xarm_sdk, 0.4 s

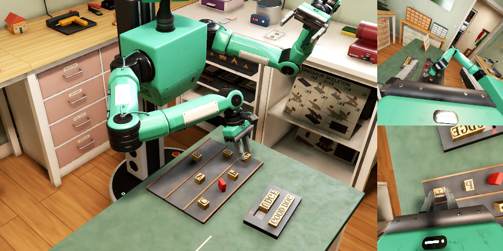R 585 -182 58, 39 -1 -92, -2 -100 0, 29. L 582 93 425, -3 -98 -22, -97 -3 25, 110. Base. Camera 1127 -1151 959, -52 63 -58, 77 64 0
right.set_servo_cartesian([584.9, -181.9, 58.5, 179.9, -23.2, -0.8])
right.set_gripper_position(224)
left.set_servo_cartesian([582.0, 93.4, 425.5, 131.1, -70.8, -41.1])
left.set_gripper_position(850)
base.move(0.0, 0.0, 0.0)

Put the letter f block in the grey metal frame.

right.set_servo_cartesian([620.7, -217.5, 81.6, 179.7, -23.0, 19.6])
right.set_gripper_position(147)
left.set_servo_cartesian([581.9, 93.8, 425.5, 131.2, -70.9, -41.1])
